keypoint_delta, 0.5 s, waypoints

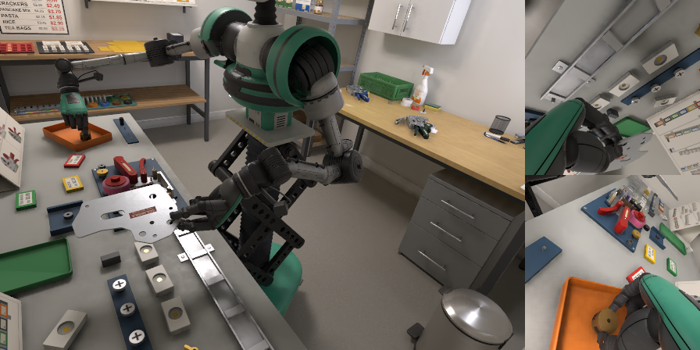R -582 512 1051, -1 100 1, 55 1 -84, 16, tips 16 26 124, 15 69 125, 7 45 63, -10 43 56, -22 41 51. L -129 410 500, -91 -9 -41, 15 -98 -12, 0, tips 15 -42 124, 22 -53 125, 6 -53 125, -10 -43 56, -22 -42 51. Base. Camera 537, 5 51 86, 100 -10 0

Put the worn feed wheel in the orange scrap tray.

R500493500497501505504501494t500495500i500504500m500500500r500500500l501499501 L500500500500499500500499500t509456471i497519491m497522487r500500500l500500500 B500500500
